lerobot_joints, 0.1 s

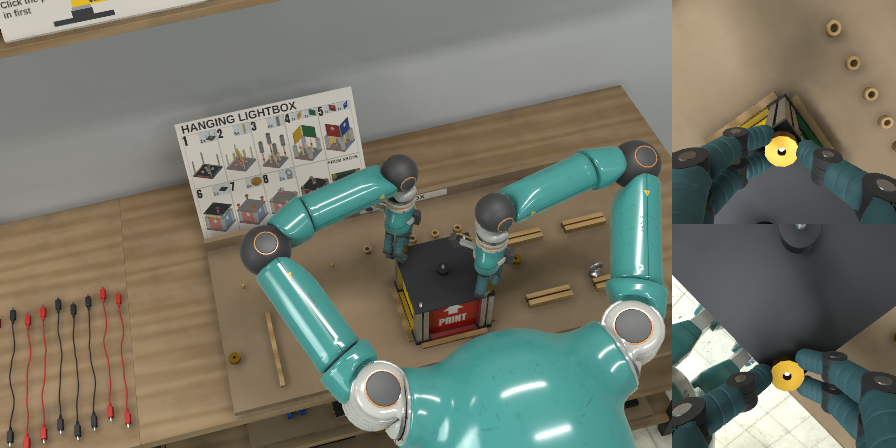R joints 132 56 -69 130 -65 90 -39, 326 -56 160, 1 0 -100, 80 -60 0, 16, tips 0 -17 144, 12 17 146, -12 17 146. L joints 134 59 -83 105 -68 90 37, 468 82 160, 0 0 -100, 79 -61 0, 16, tips 0 17 145, 12 -15 146, -12 -16 147. Torso joints 361. Base. Camera -558 350 1549, 63 -8 -77, -22 -97 -8
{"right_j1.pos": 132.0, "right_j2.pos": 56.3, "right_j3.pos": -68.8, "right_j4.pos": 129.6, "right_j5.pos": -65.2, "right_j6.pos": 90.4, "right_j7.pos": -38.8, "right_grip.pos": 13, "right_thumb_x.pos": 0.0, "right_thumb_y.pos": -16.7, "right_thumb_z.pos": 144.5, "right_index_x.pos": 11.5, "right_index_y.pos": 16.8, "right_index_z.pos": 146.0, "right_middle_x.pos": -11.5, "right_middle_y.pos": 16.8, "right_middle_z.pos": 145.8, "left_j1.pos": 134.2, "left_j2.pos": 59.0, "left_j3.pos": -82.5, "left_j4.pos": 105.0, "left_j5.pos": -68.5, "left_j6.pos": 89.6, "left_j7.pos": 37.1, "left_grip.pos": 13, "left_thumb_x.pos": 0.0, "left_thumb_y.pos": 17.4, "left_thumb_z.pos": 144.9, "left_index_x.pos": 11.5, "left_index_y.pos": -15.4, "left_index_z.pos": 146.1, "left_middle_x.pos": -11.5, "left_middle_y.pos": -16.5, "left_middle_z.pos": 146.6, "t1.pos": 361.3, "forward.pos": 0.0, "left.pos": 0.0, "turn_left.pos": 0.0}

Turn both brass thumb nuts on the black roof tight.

{"right_j1.pos": 135.9, "right_j2.pos": 57.3, "right_j3.pos": -73.2, "right_j4.pos": 129.5, "right_j5.pos": -64.1, "right_j6.pos": 87.4, "right_j7.pos": -10.8, "right_grip.pos": 1, "right_thumb_x.pos": 0.0, "right_thumb_y.pos": -7.3, "right_thumb_z.pos": 140.7, "right_index_x.pos": 11.5, "right_index_y.pos": 8.1, "right_index_z.pos": 143.1, "right_middle_x.pos": -11.5, "right_middle_y.pos": 9.1, "right_middle_z.pos": 143.8, "left_j1.pos": 131.8, "left_j2.pos": 58.5, "left_j3.pos": -79.1, "left_j4.pos": 105.2, "left_j5.pos": -70.0, "left_j6.pos": 91.7, "left_j7.pos": 11.3, "left_grip.pos": 1, "left_thumb_x.pos": 0.0, "left_thumb_y.pos": 11.4, "left_thumb_z.pos": 142.6, "left_index_x.pos": 11.5, "left_index_y.pos": -9.6, "left_index_z.pos": 144.2, "left_middle_x.pos": -11.5, "left_middle_y.pos": -10.1, "left_middle_z.pos": 144.5, "t1.pos": 361.4, "forward.pos": 0.0, "left.pos": -0.1, "turn_left.pos": 0.0}
